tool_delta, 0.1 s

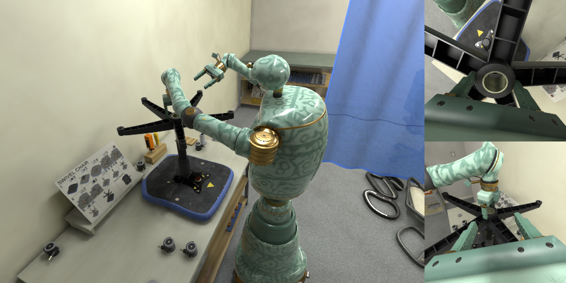R -83 447 1221, -78 37 -51, -62 -27 74, 81. L -220 579 1099, -1 100 1, -97 0 -23, 81. Base. Camera 1745, -3 57 82, 100 5 0

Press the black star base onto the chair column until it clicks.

R501499500500500500500 L499499505500500500490 B500500500
